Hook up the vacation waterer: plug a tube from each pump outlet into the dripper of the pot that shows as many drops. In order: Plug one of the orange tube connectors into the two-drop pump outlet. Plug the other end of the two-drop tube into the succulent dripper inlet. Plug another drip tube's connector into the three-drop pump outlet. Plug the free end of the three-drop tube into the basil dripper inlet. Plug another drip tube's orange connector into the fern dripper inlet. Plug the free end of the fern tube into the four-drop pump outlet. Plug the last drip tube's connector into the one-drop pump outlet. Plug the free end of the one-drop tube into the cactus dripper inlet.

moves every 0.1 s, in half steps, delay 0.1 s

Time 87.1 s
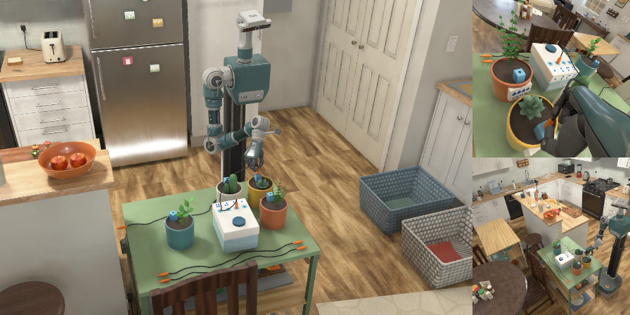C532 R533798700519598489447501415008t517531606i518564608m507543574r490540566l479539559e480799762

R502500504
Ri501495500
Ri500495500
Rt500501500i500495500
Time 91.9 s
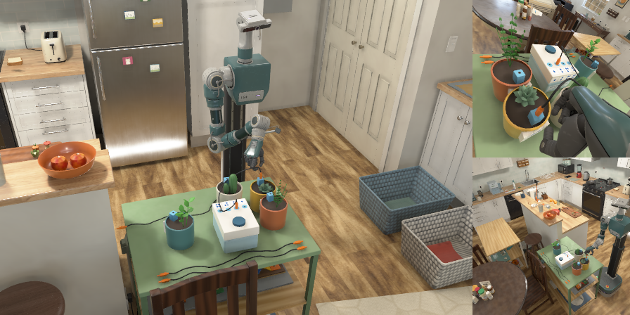C532 R532794701519598489447501415012t518528607i517566608m507543574r490540566l478539559e485800766

R498454504e546494505
R498452504e563492520
R500462506e557492521
R500482504e529496512
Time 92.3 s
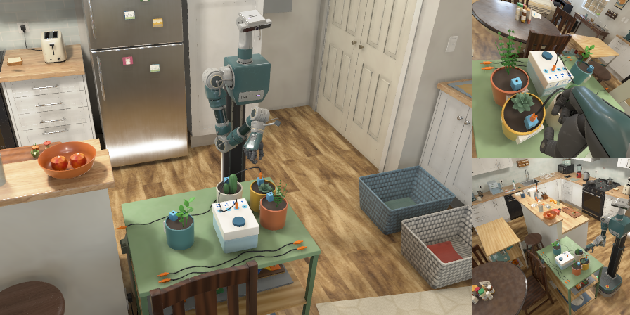C532 R532785701519598490447501415011t517528607i517566608m507543574r490540566l478539560e497798768

R500496502
hold
hold
hold
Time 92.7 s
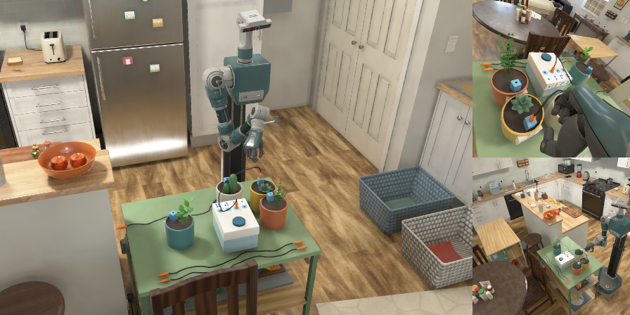C532 R532784701519598489447501415011t517528607i517566608m507543574r490540566l478539560e498798769

hold
R502502504
hold
R500500504
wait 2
R498500502494500496500
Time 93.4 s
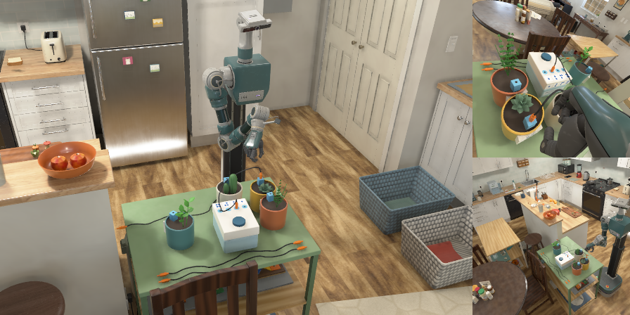C532 R532785701519598489447501415011t517528607i517566608m507543574r490540566l478539560e498798769

R496502502487502489500e465508512
R492502504481502485500e439512513
R490504503477502483500e425512520
R488504503473502478500e418510528
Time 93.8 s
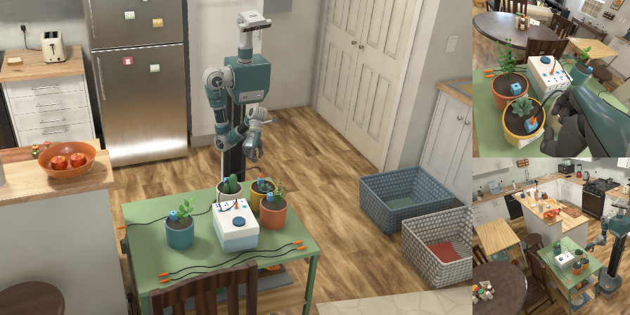C532 R531785701527594479446497416011t517528607i517566608m507543574r490540566l478539560e486800772

R488506501471504476500e414508535
R490506501469502478500e410500537
R488506501469500478500e398492524
R488506503469500478500e406488535
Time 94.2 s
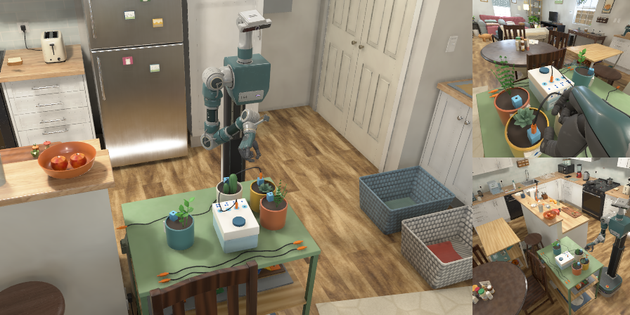C532 R528785700539583461443489419011t517528607i517566608m507543574r490540566l478539560e472801778

R486506501469498478500e423484554
R486506501469498478500e427478554
R484506501469496480500e425472544
R480506501469492480500e426468538
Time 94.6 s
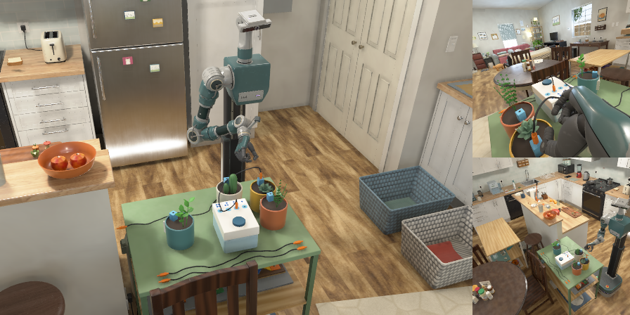C532 R525786699553562443441479422011t517528607i517566608m507543574r490540566l478539560e450796789

R476504499469490480500e428466534
R470502498471486482500e426460528
R460498500473482484500
R446492501479476489500
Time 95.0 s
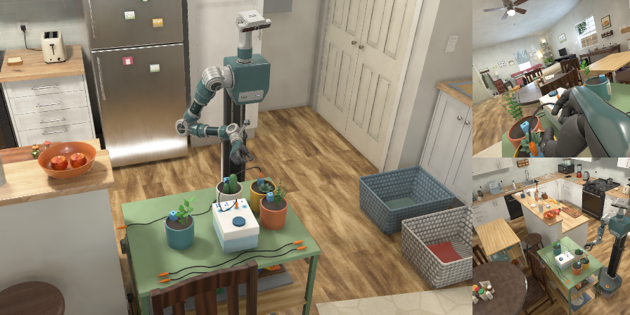C532 R520786698564543437444470423011t517528607i517566608m507543574r490540566l478539560e438790794

R436488500486470493500
R428482502494466502500
R426478502500466508500
R430476504503468514500
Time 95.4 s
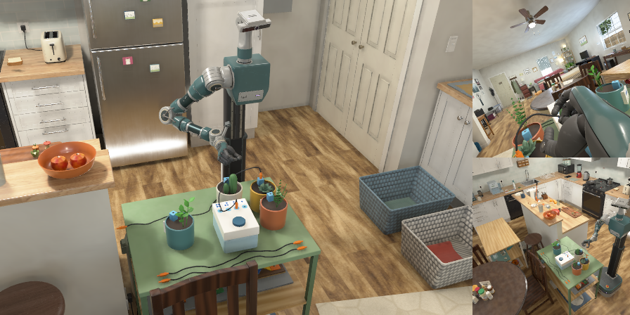C532 R505783699580534451464463414011t517528607i517566608m507543574r490540566l478539560e410766794

R436480506505470518500e443404513
R440486507507472520500e470430530
R441494509507474524500
R445504509507476526500
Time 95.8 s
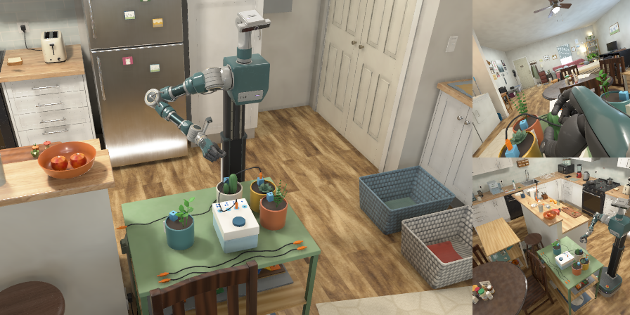C532 R492780701584546470487464408011t517528607i517566608m507543574r490540566l478539560e401751796

R451514509506480528500e493470518
R461524510506484532500e488466503
R471532512508486535500e486466495
R479538515508488535500e494482496
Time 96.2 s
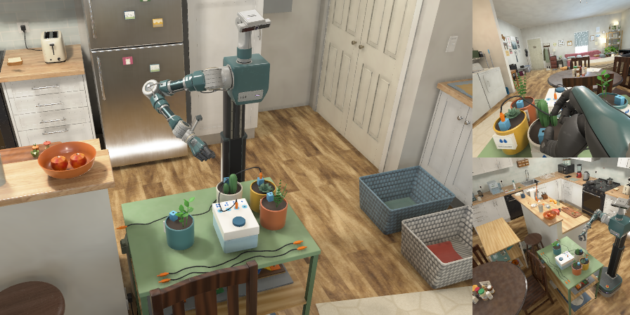C532 R480785704573567487512469405011t517528607i517566608m507543574r490540566l478539560e398740799

R485544515506490534500e502504500
R493550516506488534500e508526500
R501556518506484532500e514542497
R515566519508478529500e517554487
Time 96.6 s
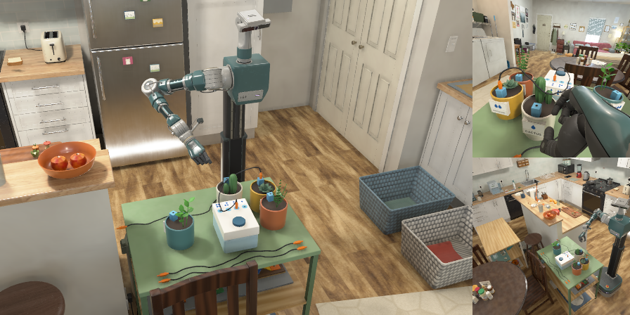C532 R475796708555584498527480406011t517528607i517566608m507543574r490540566l478539560e399744799

R529574522513474523500e514550467
R541576520513474517500
R547574519513476511500
R541566514512480507500
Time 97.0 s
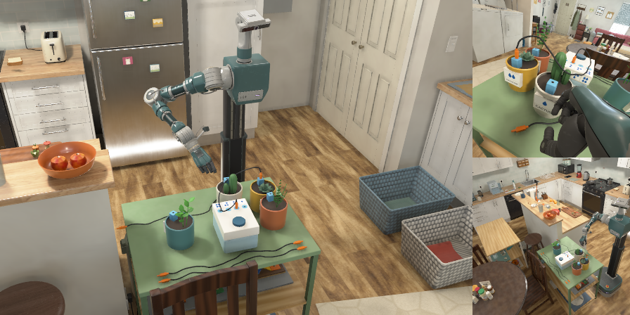C532 R481812713540591514546493412011t517528607i517566608m507543574r490540566l478539560e401753788

R531556512510486505500
R518546509506492504500
R508536504
R504520502
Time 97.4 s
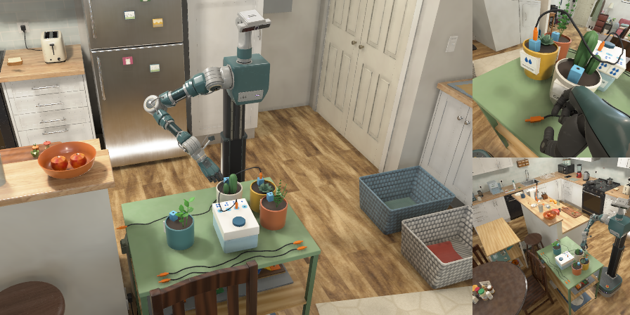C532 R486823715535591523554500416011t517528607i517566608m507543574r490540566l478539560e403757782

hold
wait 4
R504498500
hold
R502498500
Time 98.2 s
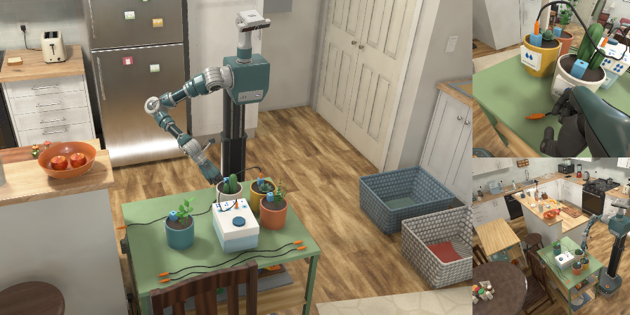C532 R487826715535591523554500416011t517528607i517566608m507543574r490540566l478539560e403758782

hold
hold
R516512501490492497500t500501500i500499500
R530522500482484497500
R534528498478480497500
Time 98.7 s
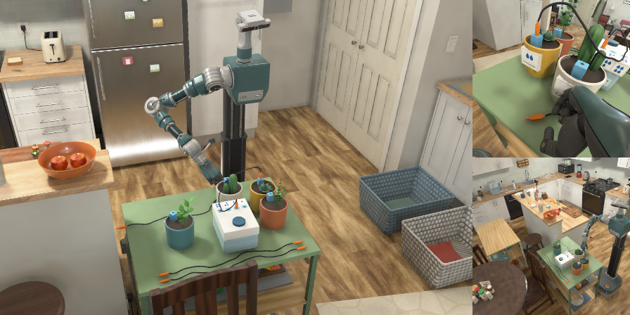C532 R488827715536591521556497417011t517528607i517566608m507543574r490540566l478539560e404759782

R532528498480482495500
R528530498482484495500
R524530497486488495500
R516528497
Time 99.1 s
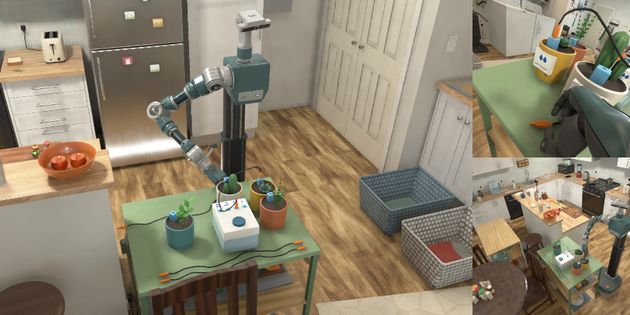C532 R494833714536592513567484427010t517529607i518565608m507543574r490540566l478539560e407763779

R508524496498498498500
R504520498
R502516498
R504508500
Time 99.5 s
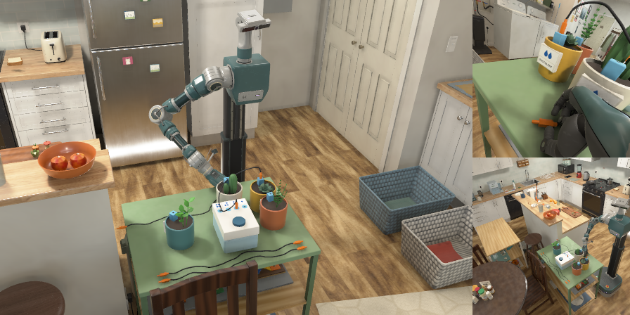C532 R496839713538592511569481430010t517529607i518565608m507543574r490540566l478539560e409767777

hold
hold
Rt500504500i500495500
hold
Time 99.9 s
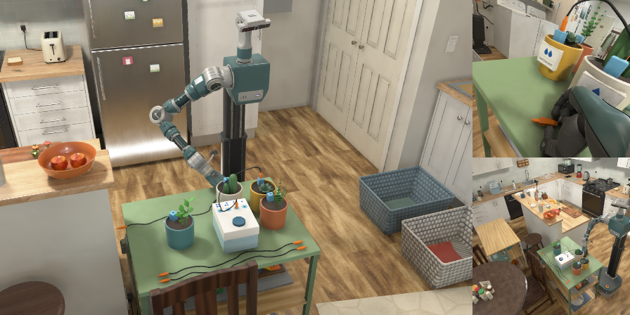C532 R496840713537592511569481430009t517529607i518564608m507543574r490540566l478539560e410768777

Rt500504500
Rt500503500i501495500
Ri501495500
Rt500502500i501495500
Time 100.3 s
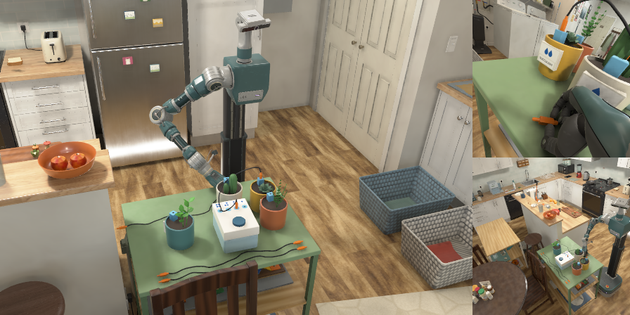C532 R496840713537592511569481430003t518533607i519558608m507543574r490540566l478539560e410768777

Rt500500499i500499499
Rt500503497i500497497m500500498r500500498l501500498
Rt501507496i501495496m500500497r500500497
R502500502t501507496i501494497m500500497l501500497
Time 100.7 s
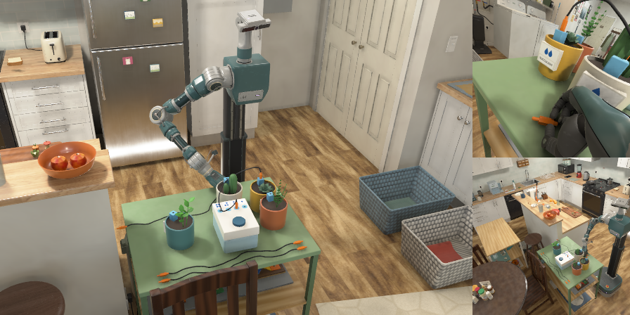C532 R496840713538592511569481430002t518534606i519557607m507543572r490540565l479539558e410768777

Rt501507496i501493497m500500497r500500497
Rt500505498i501495499m500500497r500500497l501500497
Rt500503499i501497499m500500497
Rm500500497r500500497l500500498
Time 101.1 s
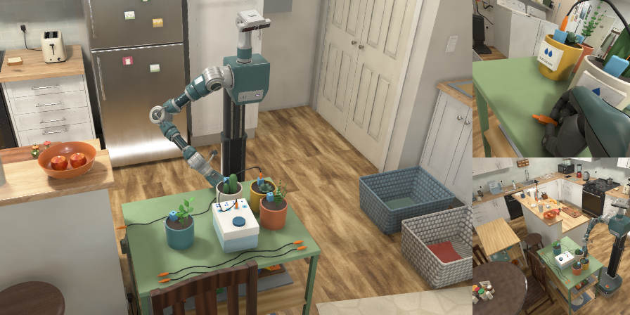C532 R496840713538592511568480430002t518534606i519557608m507543568r490540561l479539555e410768777

Rm500500497l500501498
Ri500497499m500501498r500501498
R502498502t500504498i500496498l500501499
R500486506t500509496i501492496r500502499
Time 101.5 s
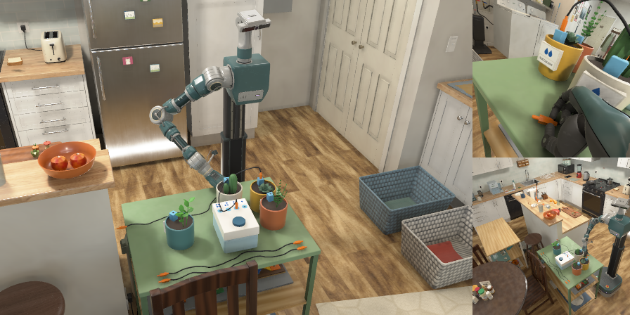C532 R496840713538592511569481430002t518534606i519557608m507544565r490541559l479540553e410768777

R493472510t501514493i502487493
R478464505498498504500m500500499r499501498l500501499
R462462498496496506500t502515492i502486492m500501498r499501498
R443464489496496506500l500501498e464440492
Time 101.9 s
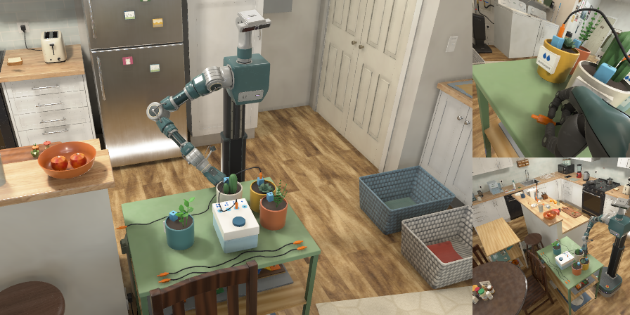C532 R492834714536593510570481431001t517535607i523556608m507544565r490542558l479541552e406763777

R429466478494494508500i499486491e470444498
R418468469491490510500t503515491m500500499r500501499
R414466463489490511500t503518489i504483489
R425456452487488513500t503521486i504481486
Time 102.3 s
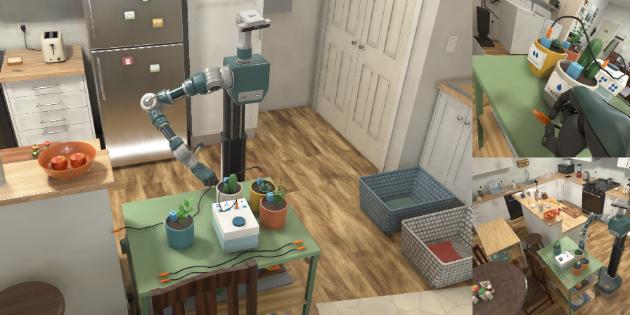C532 R475827708530595507574482436001t518534607i520556608m507545563r490543556l478542551e399750777

R437448442483484517500t503524484i504479484
R456442433479480519500t503524482i505479483
R470438428477480521500t503524482i505479483e492468460
R482436429477480519500t503525481i505478482e494470456
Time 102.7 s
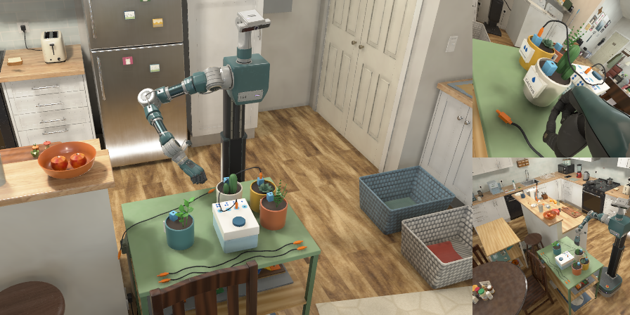C532 R462815694517598496584483448000t519540604i520550605m507545563r490543556l478542551e397744774

R492460458485488511500t504525480i506477481e498482472
R501488488494496504500t504526479i506476479
Rt504527477
Rt504527477i506477478r500500499
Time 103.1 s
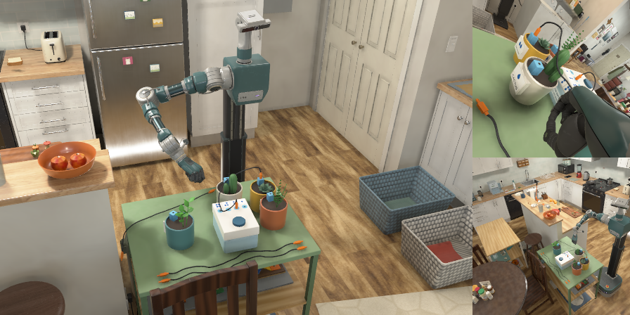C532 R460809686511599488589485457000t519541606i519550607m507545563r490543556l478542551e396739768

R502498502t503520485i505482486m500501498r500501498l500501498
Rt502515488i504486489m500501497
Rt501511491i503490492r500501498
Rt500508493i502493494m500501498r500501498l500501498
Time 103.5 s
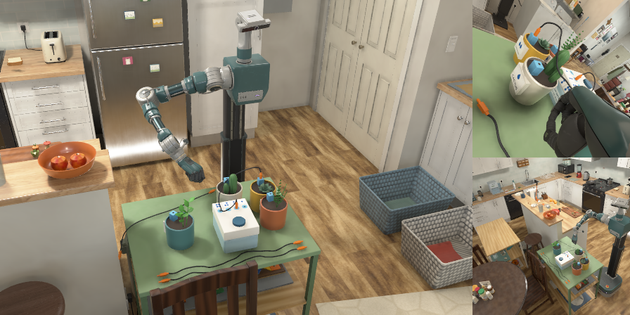C532 R460809686511599488589485456000t519541606i519550607m507546560r490544554l478543549e396739768

Rt500505496i502496497m500501498
Rt499500499i500501500r500501498l499501499
Rt499498500i500502501m500499502r500500501l500499502
Rm500498505r500499504l501498504
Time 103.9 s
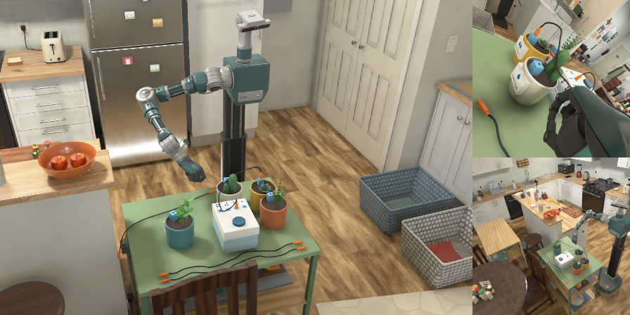C532 R460809686511599488589485456000t518540605i520552607m507546559r490544553l477544548e396739768

Rm500498506r500498505l502497505
Rt501510493i502491493m500499506r500498505l502498504
Rt504521484i505481484
Rt505525479i506478480m499500500r499500500l500501500
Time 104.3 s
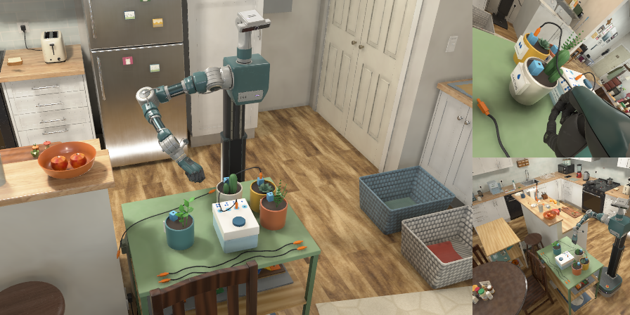C532 R460809686511599488589485456000t518540604i520551605m507544566r490542559l479541553e396739768

R504502508502502500500t505523482i506481483m500500499l500501500
R511510521508504498500t502510492i503493493m500500502r500500502l500500502
R516516533512508497500t500492500i499511501m500497505r501498504l500499503
R522520541518512497500t499483503i498519503m500499507r500499507l501498506
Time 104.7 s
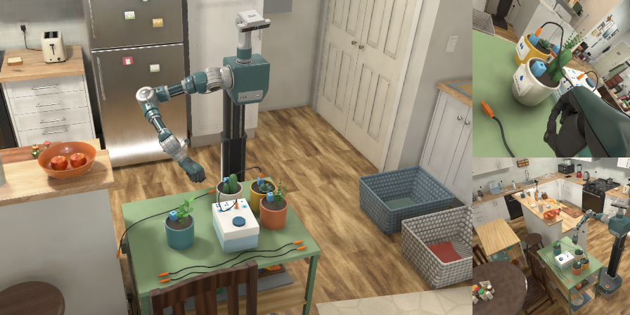C532 R462811690512599493587486453000t518541603i520552604m507543568r490541561l478541555e396739769

R522524545522514495500r500499505
R520522541524516493500t499490502m500501504
R518520537525518491500t500498500i500503501r500500501l500500501
R516518531525520491500i500499500e498494498
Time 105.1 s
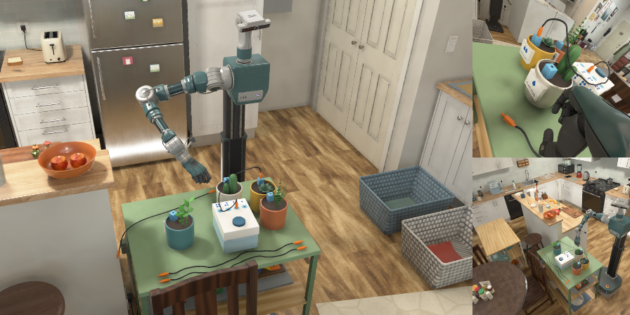C532 R466815698516598507581491442016t517525606i518569608m507543573r490540566l479539559e396738769

R513518527525518491500t500501500e500498496
R511516523521516491500t500501500e502506500
R509518519519516491500t500502500i500498500e504516504
R507524514517514491500e504518504
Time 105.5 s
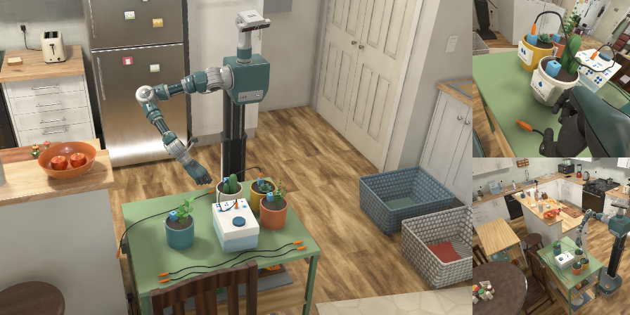C532 R468820704526594523571498430014t517526606i518568608m507543574r490540566l479539559e396738768

R505526510512510493500e506522502
R502526504508508494500e508526504
R502522502506504496500e506522504
R502510502502502498500t500501500i500499499
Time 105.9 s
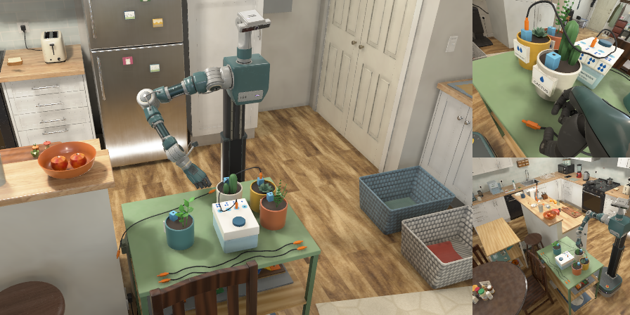C532 R469825706532591528566500425013t517527606i518567608m507543574r490540566l479539559e397742768

hold
R502500502
hold
hold
R512514507
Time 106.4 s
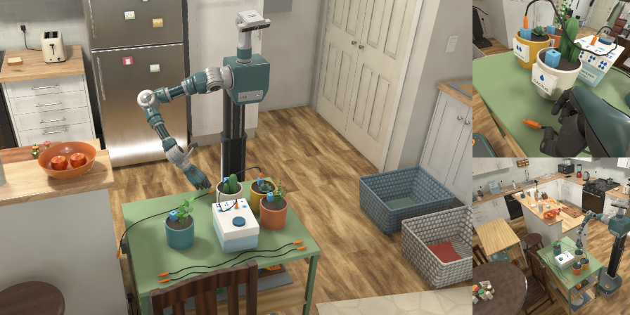C532 R469826706532591528566500425011t517528606i518566607m507543574r490540566l479539559e397743768

R521528513
R525534515
R523534515
R519532513500500502500
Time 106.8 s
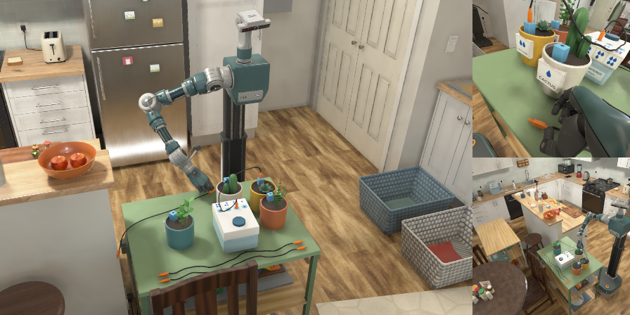C532 R473833708532591528566500425011t517528606i518566607m507543574r490540566l479539559e399749768

R514530509
R506528504
R502524504
R502518502
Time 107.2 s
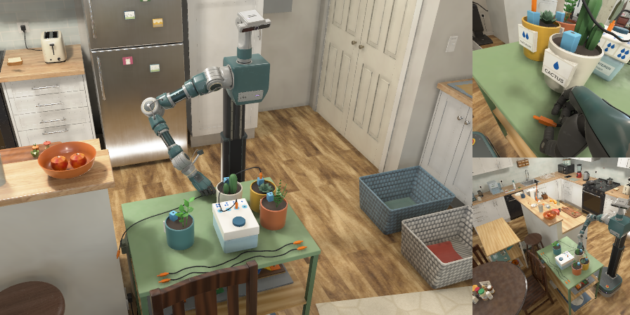C532 R475839709531591528566500425011t517528606i518566607m507543574r490540566l479539559e402754769

R504514502
hold
hold
hold
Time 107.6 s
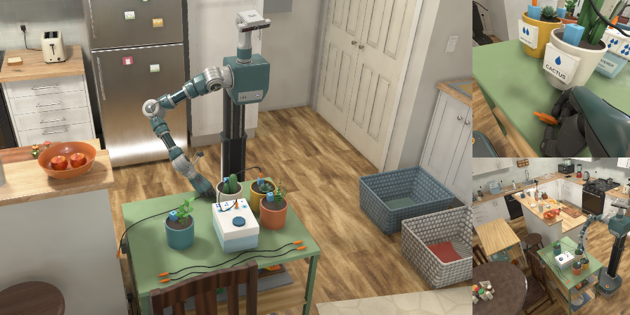C532 R475841709531591528566500425011t517528606i518566607m507543574r490540566l479539559e403756770

R502502500
R502504500
hold
hold
Rt499504501i500496501
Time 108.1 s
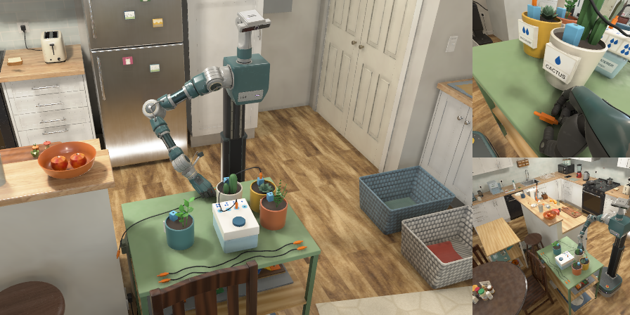C532 R475841709531591528566500425012t518528606i518566607m507543574r490540566l479539559e403756770

R502504502
Ri500496500
Rt500503500i501495500
Ri501495500
